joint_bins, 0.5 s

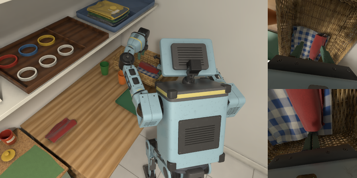R joints 122 11 -88 79 88 -91 22, 555 -12 825, 0 0 -100, 72 -69 0, 5. L joints 138 16 -94 55 101 -98 90, 653 149 954, 0 0 -100, 78 -63 0, 58. Torso joints 300. Base. Camera -498 493 1867, 65 -18 -74, -19 -98 7

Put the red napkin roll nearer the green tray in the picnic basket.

128 128 128 128 128 128 128 4 128 128 128 128 128 128 128 135 128 128 128 128
